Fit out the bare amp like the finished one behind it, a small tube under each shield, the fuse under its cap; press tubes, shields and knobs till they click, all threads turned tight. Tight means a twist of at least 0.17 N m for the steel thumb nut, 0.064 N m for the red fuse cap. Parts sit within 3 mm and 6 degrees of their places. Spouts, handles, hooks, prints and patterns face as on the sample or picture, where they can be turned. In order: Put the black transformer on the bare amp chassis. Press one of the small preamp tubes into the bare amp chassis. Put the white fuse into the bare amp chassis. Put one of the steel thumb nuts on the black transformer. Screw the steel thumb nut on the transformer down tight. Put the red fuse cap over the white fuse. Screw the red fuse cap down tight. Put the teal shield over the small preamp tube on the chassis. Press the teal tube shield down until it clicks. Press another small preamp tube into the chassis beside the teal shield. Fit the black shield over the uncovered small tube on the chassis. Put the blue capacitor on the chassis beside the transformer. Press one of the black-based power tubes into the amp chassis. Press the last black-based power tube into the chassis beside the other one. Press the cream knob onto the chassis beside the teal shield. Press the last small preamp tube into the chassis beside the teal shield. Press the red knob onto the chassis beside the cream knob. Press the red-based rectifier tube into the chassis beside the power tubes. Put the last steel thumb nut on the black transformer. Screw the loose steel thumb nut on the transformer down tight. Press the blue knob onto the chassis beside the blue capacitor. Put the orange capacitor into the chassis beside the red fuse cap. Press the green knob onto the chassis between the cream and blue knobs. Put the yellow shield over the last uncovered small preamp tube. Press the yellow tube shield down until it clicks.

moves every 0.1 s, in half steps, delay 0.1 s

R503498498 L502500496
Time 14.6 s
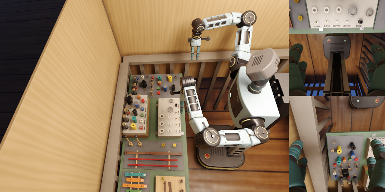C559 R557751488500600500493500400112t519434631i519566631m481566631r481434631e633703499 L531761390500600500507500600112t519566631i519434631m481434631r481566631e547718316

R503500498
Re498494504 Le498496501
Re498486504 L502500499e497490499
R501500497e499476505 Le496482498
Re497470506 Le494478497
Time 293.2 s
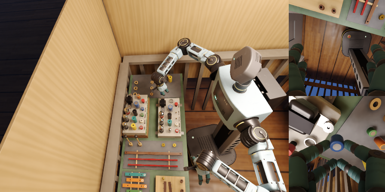C559 R502806437518598510454499589019t519483630i519518631m481507627r481494627e540741490 L540764290500600500480500598112t519566631i519434631m481434631r481566631e604724251

R594468367498548499500
R594472367498550499500
R588488375499546498500
R577510389499542498500
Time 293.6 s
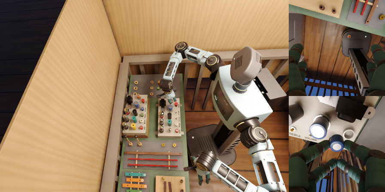C559 R517801415519598505479499598019t519483630i519518631m481507627r481494627e534746484 L540764290500600500480500598112t519566631i519434631m481434631r481566631e604724251

R561544417499528498500
R541568444498516499500
R525576472t500509498i500483494
R511566488
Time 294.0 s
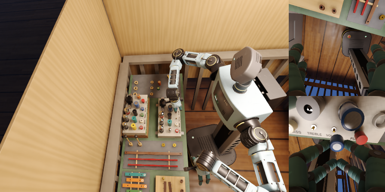C559 R524810404521598502491499600019t519482630i519518631m481507627r481494627e531753477 L540765290500600500480500598112t519566631i519434631m481434631r481566631e604724251

R506542498
hold
hold
Rt500511496
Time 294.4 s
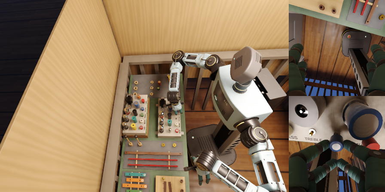C559 R525816403521598502492500600019t519482631i519517630m481507627r481494627e532755476 L540764290500600500480500598112t519566631i519434631m481434631r481566631e604724251

hold
hold
hold
hold
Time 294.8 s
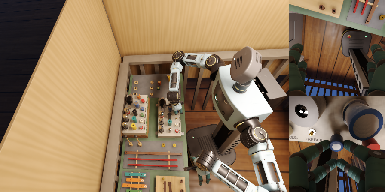C559 R525816403520598502492500600019t519482631i519517631m481507627r481494627e532755476 L540765290500600500480500598112t519566631i519434631m481434631r481566631e604724251

R501500502
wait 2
R501502504
R501504504
R501508504
R501510504
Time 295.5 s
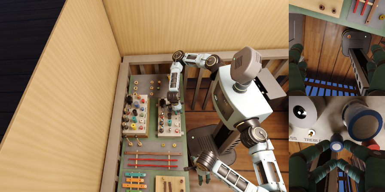C559 R525817404521598502492500600019t519482631i519517631m481507627r481494627e532755477 L540765290500600500480500598112t519566631i519434631m481434631r481566631e604724251

R501512502
R502514501
R502514501
R502514501
